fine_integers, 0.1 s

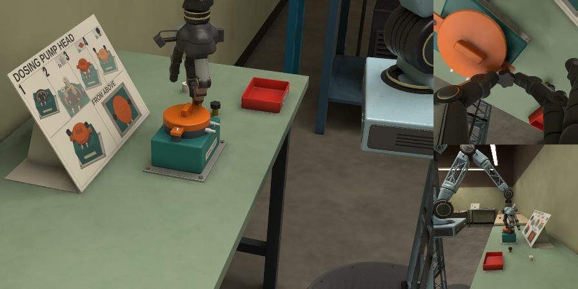R 571 52 149, 0 -1 -100, 47 -88 1, 22, tips 0 -24 175, 30 99 174, 0 22 177, -30 98 175. Camera 248 1566 856, 15 -86 -48, -98 -19 3
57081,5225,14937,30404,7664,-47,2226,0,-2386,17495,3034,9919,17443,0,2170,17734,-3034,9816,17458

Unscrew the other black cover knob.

57074,5244,14926,28395,13482,-63,760,0,-974,16989,3034,9519,17643,0,-130,16834,-3034,9416,17658
